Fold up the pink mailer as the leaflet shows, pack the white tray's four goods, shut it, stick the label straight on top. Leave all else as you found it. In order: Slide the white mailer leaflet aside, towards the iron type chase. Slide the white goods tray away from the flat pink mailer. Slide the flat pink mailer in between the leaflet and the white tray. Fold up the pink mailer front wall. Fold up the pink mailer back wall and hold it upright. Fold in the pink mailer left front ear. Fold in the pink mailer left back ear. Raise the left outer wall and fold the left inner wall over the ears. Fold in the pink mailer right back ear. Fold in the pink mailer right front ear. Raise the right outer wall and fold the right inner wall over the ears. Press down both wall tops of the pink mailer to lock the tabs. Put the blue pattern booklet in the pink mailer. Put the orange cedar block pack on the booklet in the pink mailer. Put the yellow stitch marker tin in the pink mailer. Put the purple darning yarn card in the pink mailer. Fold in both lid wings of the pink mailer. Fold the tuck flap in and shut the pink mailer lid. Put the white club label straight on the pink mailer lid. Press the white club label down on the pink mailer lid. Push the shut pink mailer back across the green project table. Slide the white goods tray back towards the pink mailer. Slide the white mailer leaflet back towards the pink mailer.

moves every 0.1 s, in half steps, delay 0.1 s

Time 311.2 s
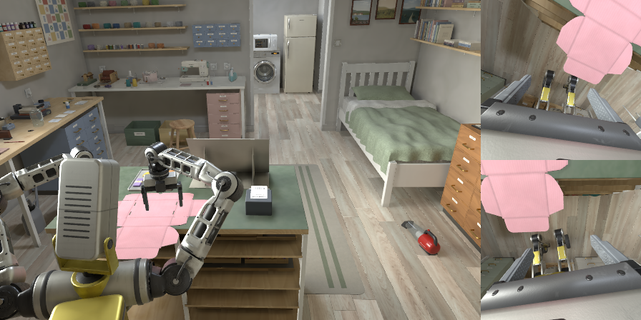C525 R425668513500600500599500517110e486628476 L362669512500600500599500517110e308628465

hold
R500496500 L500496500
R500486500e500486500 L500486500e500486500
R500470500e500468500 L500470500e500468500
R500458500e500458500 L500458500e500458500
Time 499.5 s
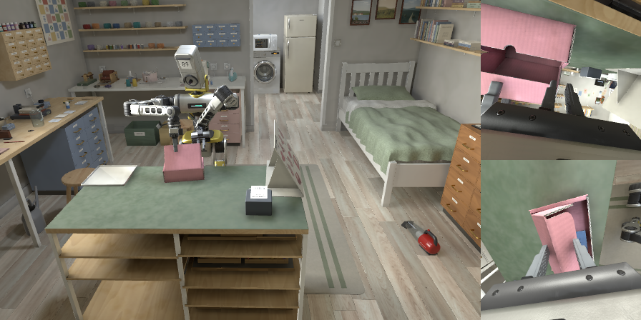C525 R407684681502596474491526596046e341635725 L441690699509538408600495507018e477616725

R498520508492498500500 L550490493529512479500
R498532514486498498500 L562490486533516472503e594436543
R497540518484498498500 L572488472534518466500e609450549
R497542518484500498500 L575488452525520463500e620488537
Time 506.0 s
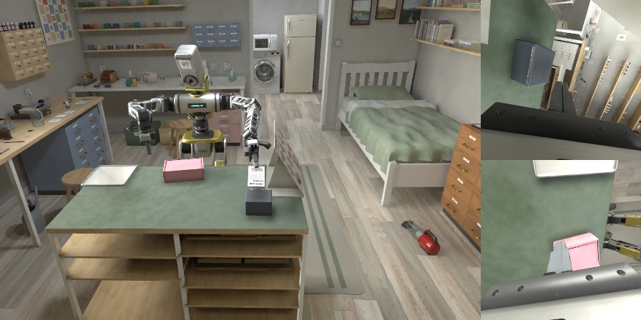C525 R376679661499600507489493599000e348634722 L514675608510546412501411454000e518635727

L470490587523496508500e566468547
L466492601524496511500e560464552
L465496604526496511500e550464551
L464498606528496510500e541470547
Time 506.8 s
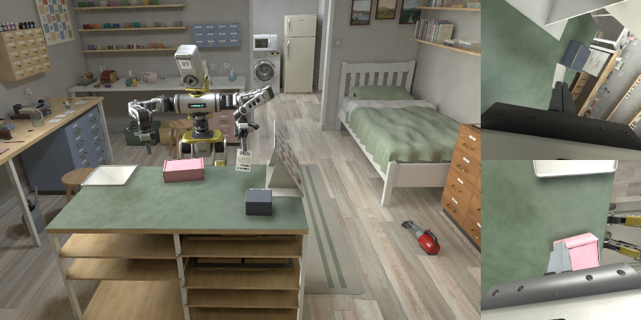C525 R376679661499600507489493599000e348634722 L499672652507575434516434427000e537622746

L443498594519496507500
L434500588515496504500
L426502579512496501500
L417504566504496499500
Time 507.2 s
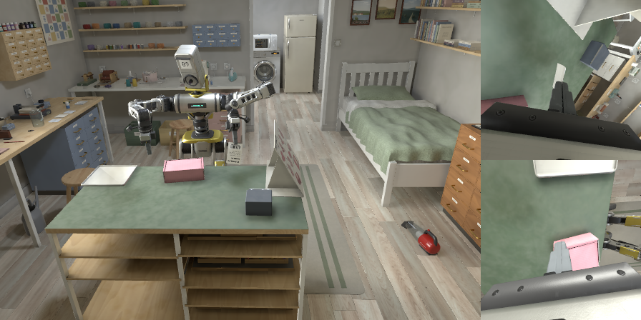C525 R376678661499600507489493599000e348634722 L486671671506581442520442421000e537618749

L408506554499496496500e448464469
L403508537492496492500
L398506524484496489500
L397508511480498488500
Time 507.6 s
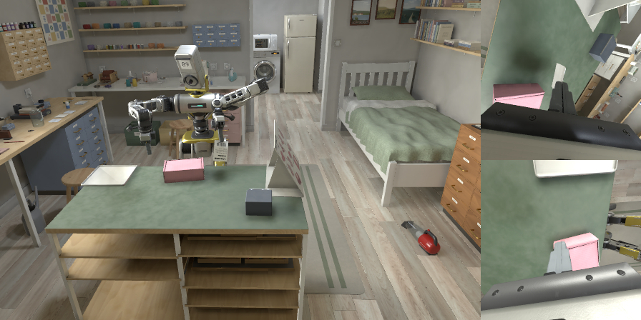C525 R375678661499600507489493599000e348634722 L465672680513577437519436426000e523611740

L396508502478498488500
L397510497477498485500e368486453
L395508496475498485500
L395508498475498485500
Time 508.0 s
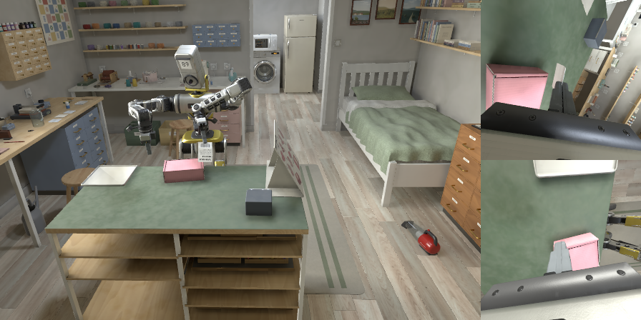C525 R376678661499600507489493599000e348634722 L442674680522563425512422438000e495608729

L397512498477498487500
L399518499482500491500
L399526499489500493500
L415526501495500496500
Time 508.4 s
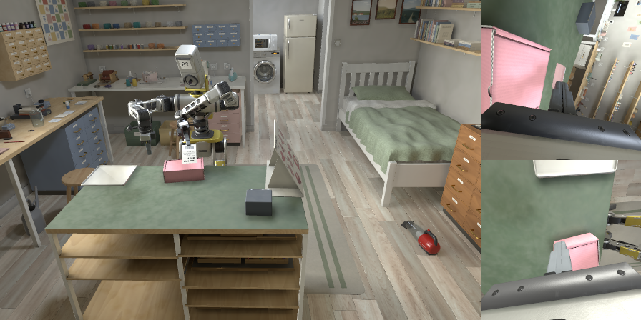C525 R376678661499600507489493599000e348634722 L420678680527550418506414450000e468615727

L439520502
L467512499
L485506500
L496504501
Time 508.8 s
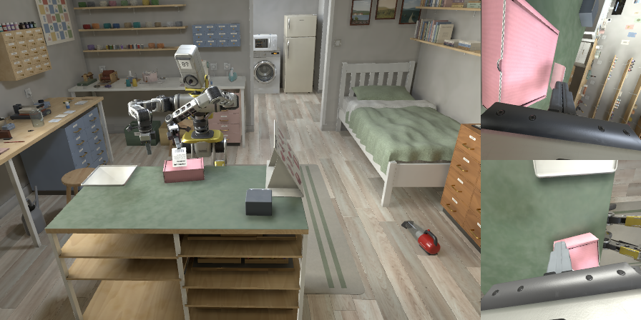C525 R376678661499600507489493599000e348634722 L411681680528549418506413450000e459619728

hold
hold
hold
L501506502
L500514506e500514494
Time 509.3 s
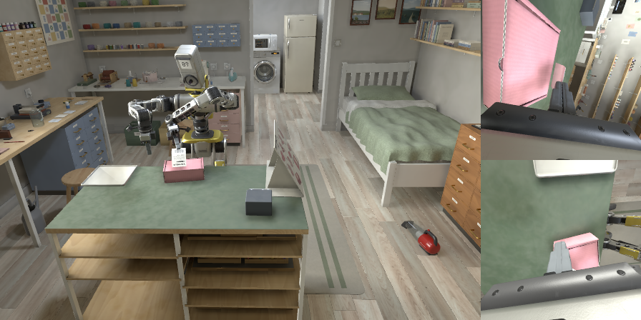C525 R376678661499600507489493599000e348634722 L411682680527549417506413450000e459620728

L500522508e501524490
R502502501 L499526510e498526491
R518508503 L498526514
R538518506 L498524516
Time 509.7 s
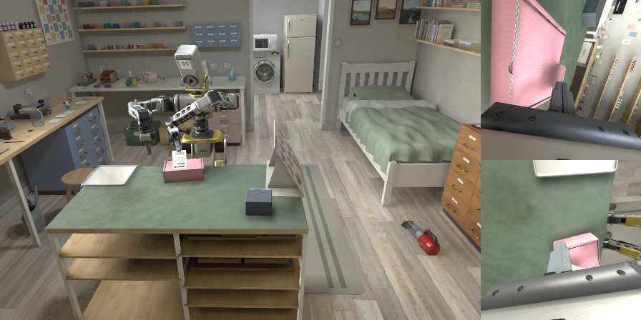C525 R377679661499600507489493599000e348634722 L411687682527549417506413450000e459624726

R566530510500498500500 L498524514
R586540513 L499526512
R595544516 L499526512e493522496
R595544516 L499526510e498526493
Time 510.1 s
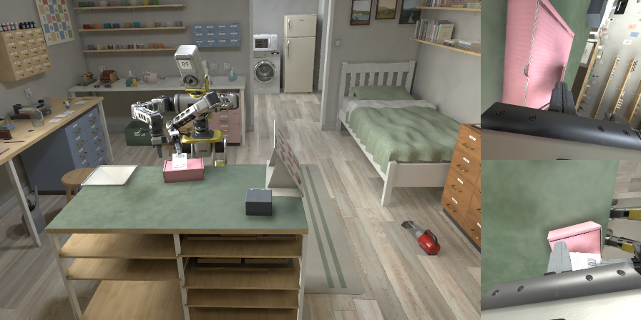C525 R394687664499600507489493599000e355638720 L410692685527549417506413450000e457628726

R594544513 L500526506e500530492
R586546513500498500500 L499524504e500528494
R559548510 L499522502
R529548506 L499518502
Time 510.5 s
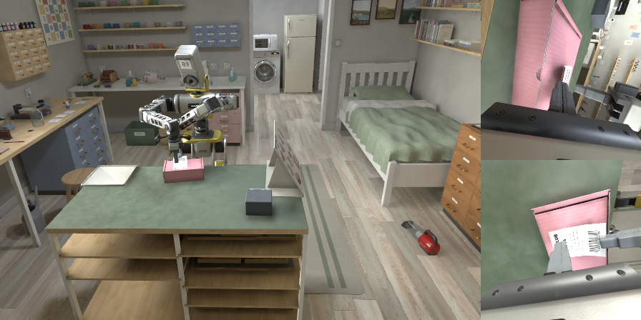C525 R411697666499600507488493599000e365643717 L410698686527549417506413450000e457634724

R510538501 L500510500
R502524499 L500502500500500500514
R500512500 L501496498
L499492498
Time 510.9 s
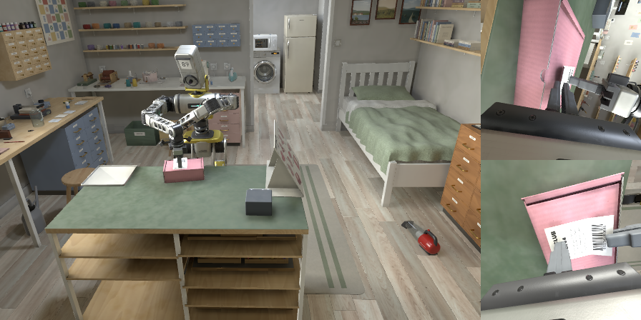C525 R413702666499600507488493599000e366645717 L410699686528549417506413451014e456634724

L496486507
L492482523
L488478536
L495476534500500500507
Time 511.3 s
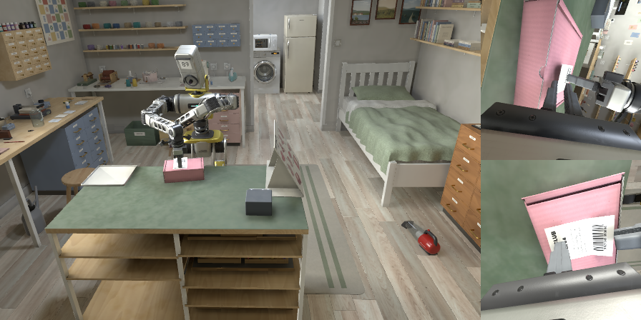C525 R413702667499600507488493599000e366645717 L409695690527549417506413450014e456632725

R498506499 L520478524
R498502499 L546476515500500500510
R498496501 L569476507
R498490508 L582476502502500501507
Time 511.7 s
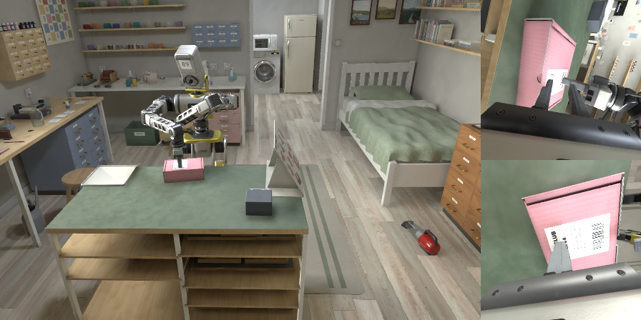C525 R413702667499600507488493599000e366645717 L418690694527549417506413450031e463626724

R497490520 L592478498504500501500
R496494528 L597482496505502504500
R495496534 L598490492509506505500
R494498536 L597498487513508506500
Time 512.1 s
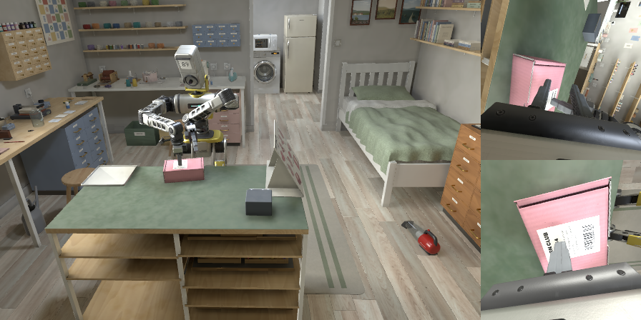C525 R412701672499600507488493599000e360644718 L438686693523553419507416447038e486619723

R497506526 L595504485514508508500
R499514512 L595506485516508509503
R501516504 L595506485516510509500
R499512502 L589504485516510509500
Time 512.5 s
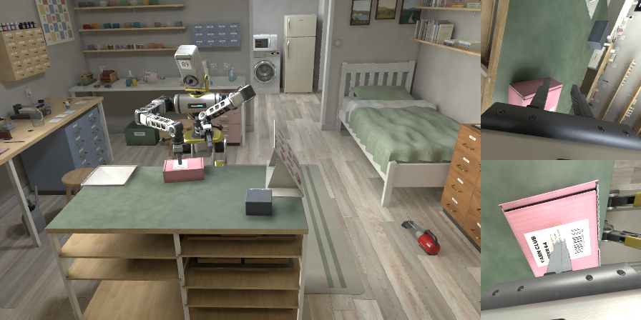C525 R412702676499600507488493599000e357645719 L459687690514564424508423437041e515618731

L570504488512506508500e594504557
L548504491509504505500
R500504500 L524502494
R499500502
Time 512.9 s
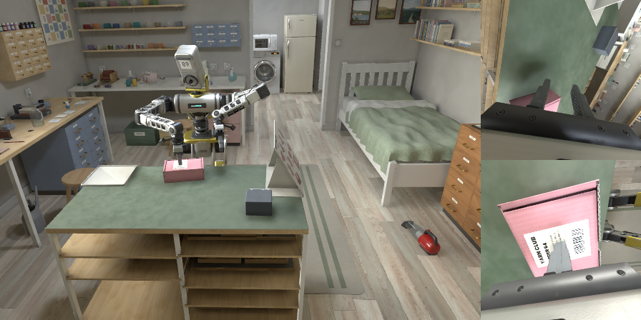C525 R412703676499600507488493599000e357645719 L470688688508570429508428431041e530620740

R499494504
R500488508
R499490518
R496496530
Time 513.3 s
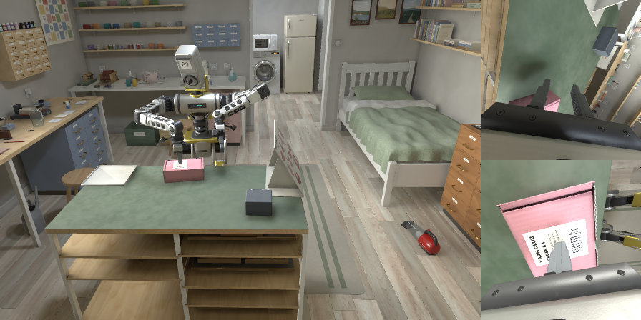C525 R411701678499600507488493599000e355644719 L470688688509569429508428431041e530619740

R494498536
R496498536
R497506526
R498514514
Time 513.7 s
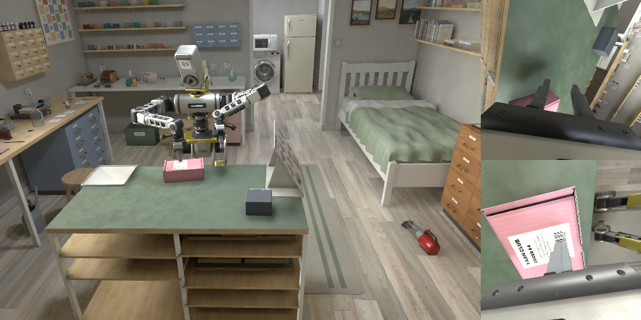C525 R410701685499600507488493599000e350644720 L470688688509569429508428431041e530619740

R498516506
R499512502
hold
hold
R500506500
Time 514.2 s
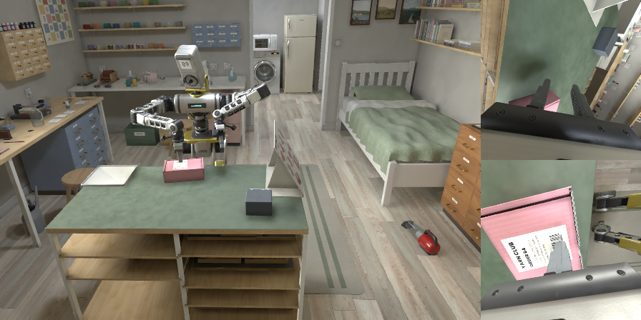C525 R410703686499600507488493599000e350645721 L470688688509569429508428431041e530619740

hold
L500500500
hold
R500504500 L502500501
R500492500 L507500504503506497500
R499478502500498500510 L516500511508516494500
R500468506498490501508 L527500522514526487500e549516541
R501466511495478503504 L536500529519534483500e558522553
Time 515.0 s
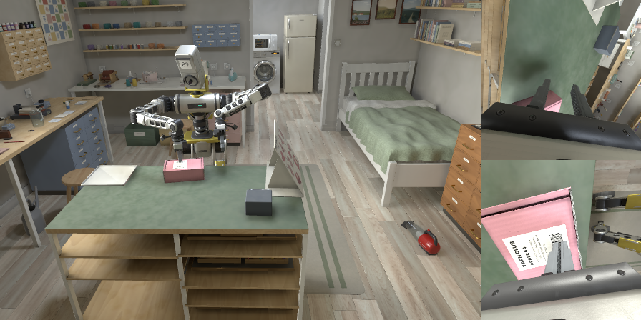C525 R410700686499600507486493599008e350643721 L473688690506572431500431428041e536621745

R500480515493468504500 L540502530520538481500e560528560
R499494520490460506517 L541502532520540481500e553530562
R500500523488454507500 L541500532520540481500e546534558
R501500525488450507510 L541500532520540479500e538530552
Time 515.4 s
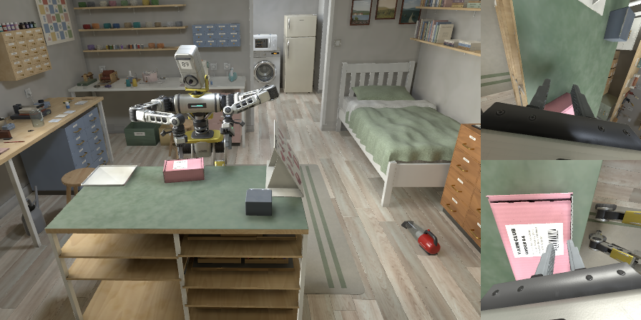C525 R410696690495600499461499592025e348640722 L481688697498581442469444423041e548627759

R501500525488448507500 L543502533522540479500
R499500525488448507511 L543502533522540479500
R501500525488448507500 L543500533520540479500
R503500526488448507510 L545500533520540479500
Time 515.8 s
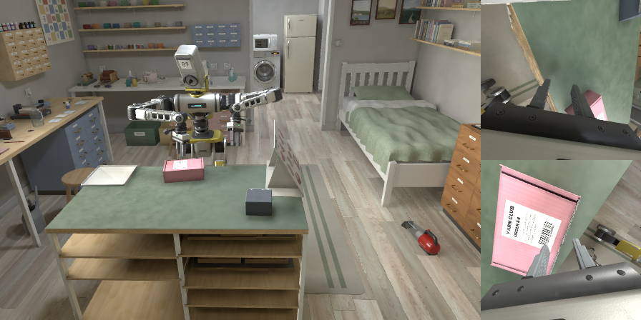C525 R411696695492599487429504570046e345639723 L491688704496590456440463429041e553632768

R503500526488448507500 L545500533520540481500
R503498526488450505511e485486508 L541500530520538481500
R503498526490450506500 L533498524517530484500
R501500525490448508511 L522500517511520489500
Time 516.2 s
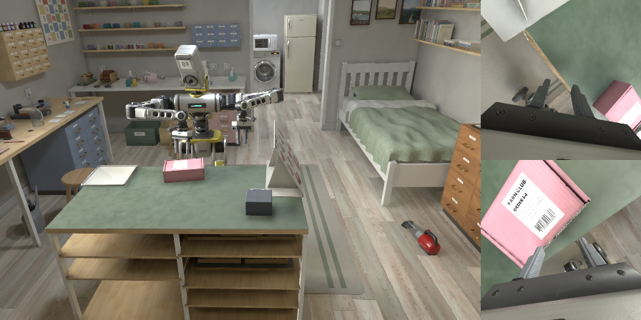C525 R411696701495597475407505537067e342637724 L500688710498596471418482446041e555635774

R503500526488448507500 L512500508505510495500
R506506524488450507506
R505534512490458506500 L500500500
R505564495493468504500
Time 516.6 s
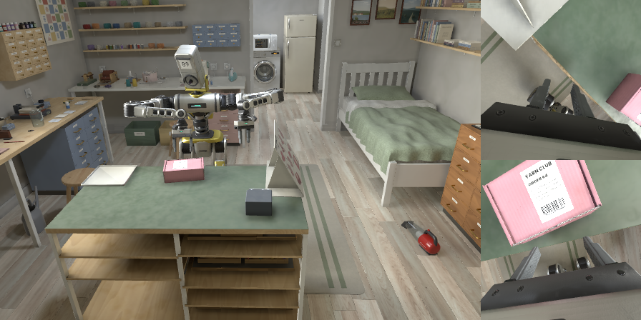C525 R412697706502594465400501499084e340638725 L502688712500597474414487451041e556635775

R505578481496482501500
R506574471
R504548470500500500500
R504522472
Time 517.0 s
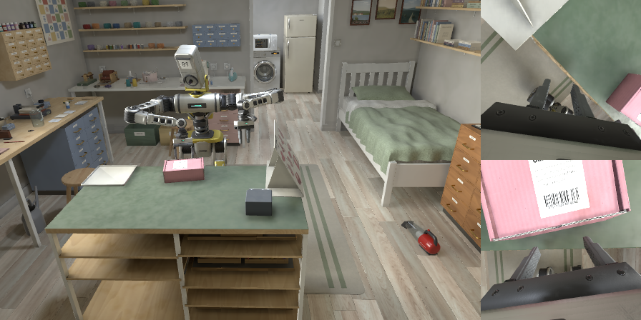C525 R413713702505593463401500488084e341646724 L502688712500597474414487451041e556635775

R501506482
R500502492
hold
hold
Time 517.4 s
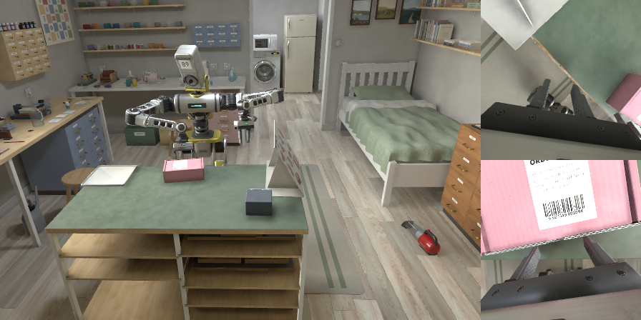C525 R414714698505593463401500488084e341646724 L502688712500597474414487451041e556635775

hold
R500498479498502499500
R500498454496504499500
R497500435494506500500
R496500424494506500500
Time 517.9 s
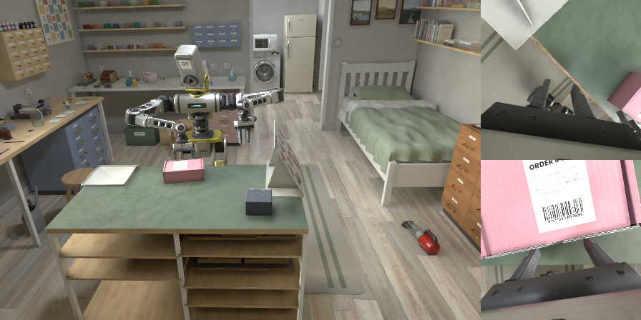C525 R414714692504592462401500490084e342647723 L502688712500597474414487451041e556635775

R496500418492506500500
R496500418490506499500
R496500418488504499500
R496498418486504498500
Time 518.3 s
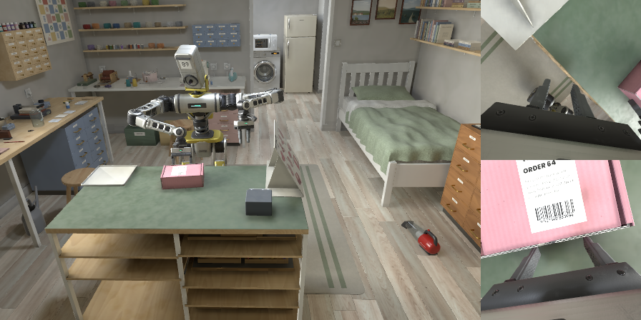C525 R413714674502590456400500494084e346648722 L502688712500597474414487451041e556635775

R496498418486506498500
R496500418485506500500
R496500418485506500500
R495500420485506500500
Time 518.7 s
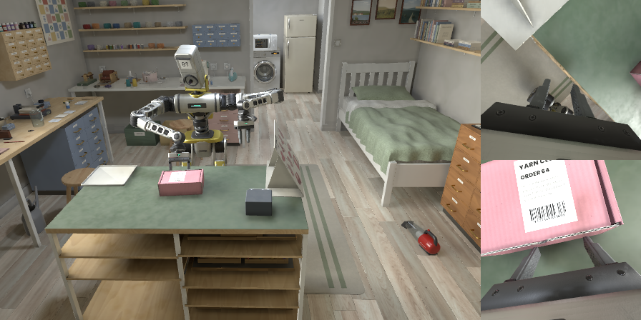C525 R412714656501585447400500498084e351650720 L502688712500597474414487451041e556635775

R495500420485506500500
R496500418485506500500
R496498418484506500500
R495498420484506500500
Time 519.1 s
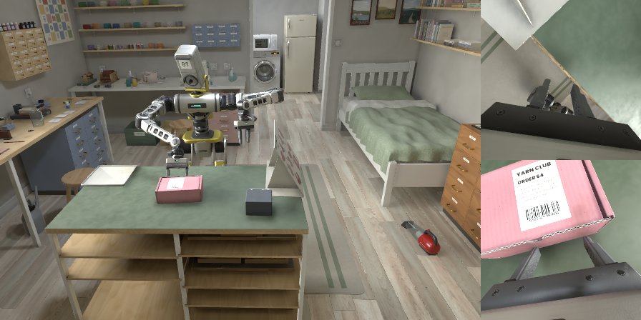C525 R410714638498579438400499502084e360653718 L502688712500597474414487451041e556635775

R495500434488504499500
R496496453492502500500
R499484489494502500500
R502472523
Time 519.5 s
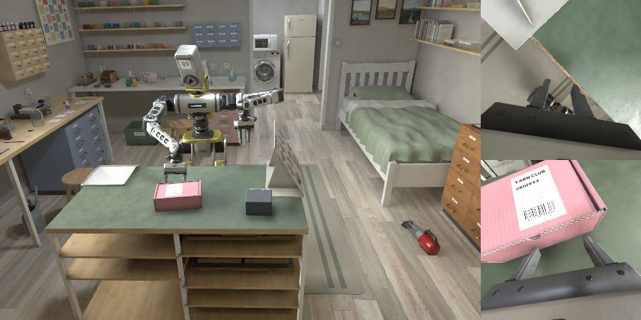C525 R410714626497574432400500505084e366655718 L502688712500597474414487451041e556635775

R502468538
R501470535
R500482523
R499492510
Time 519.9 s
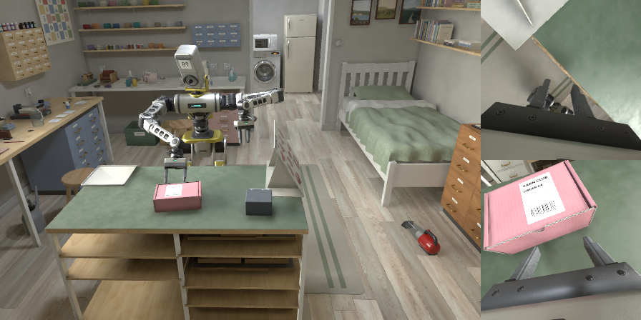C525 R410707633496573431400500505084e360650718 L502688712500597474414487451041e556635775

hold
hold
hold
R487500511503506497497
R466500526506514493491
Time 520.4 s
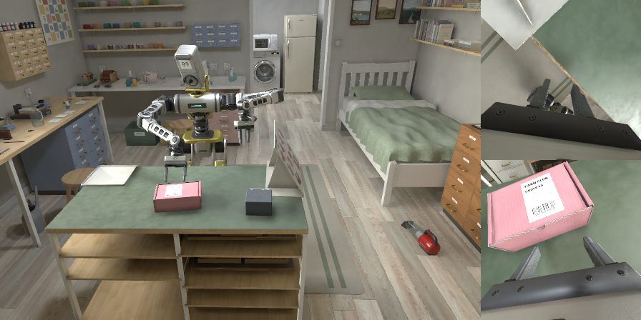C525 R410707634496573432400500506083e358650718 L502688712500597474414487451041e556635775

R440500544509524490500
R422502555512532487493
R415502561514536485500
R412502565514536485494
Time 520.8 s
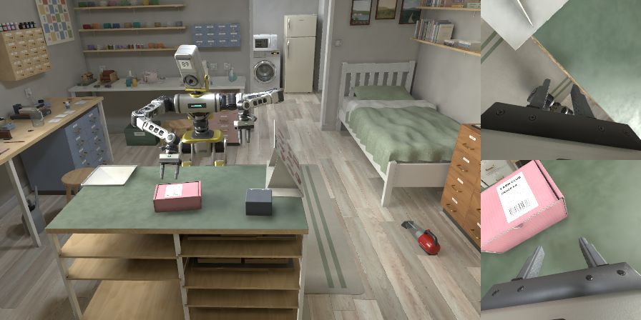C525 R396707644490578439404508526068e344648723 L502688712500597474414487451041e556635775

R413502565514536485500e428488534
R413502565514536485494
R413504565514538485500
R415504566514538485493
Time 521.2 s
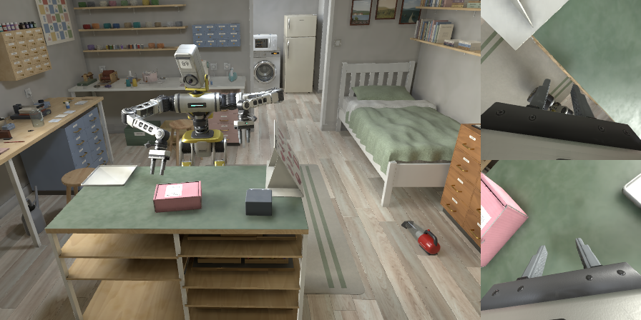C525 R377707659484586451415514551056e329646731 L502688712500597474414487451041e556635775

R415502566514536485500
R415500566514536485494
R415500566514536485500
R416502564514536485494
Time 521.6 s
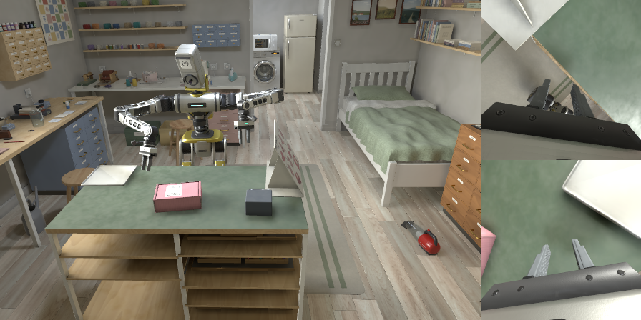C525 R359707673483592465435516574043e315646744 L502688712500597474414487451041e556635775

R418502564514536485500
R418502564514536485493
R417502566514536485500
R418500564514536485494
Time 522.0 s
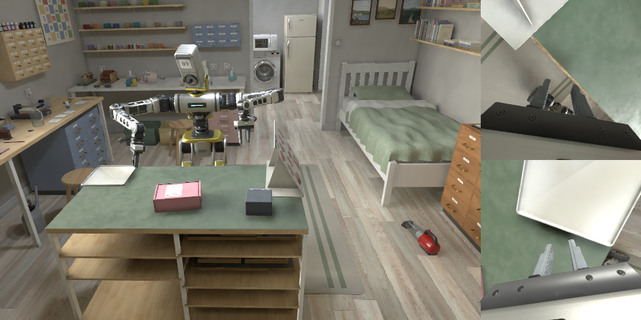C525 R341708688486597479459514590030e306647759 L502688712500597474414487451041e556635775

R420500565514536485500
R420500565514536485494
R420500565514534485500
R423500562514532487497
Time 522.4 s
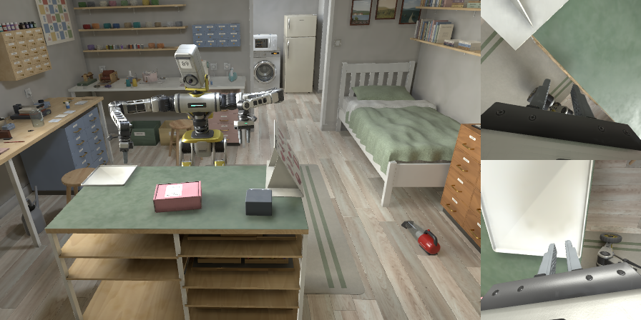C525 R325708700492599490483508598018e301647771 L502688712500597474414487451041e556635775

R442500546511526491500
R461500529508518494500
R479500515503510497500
R492500506
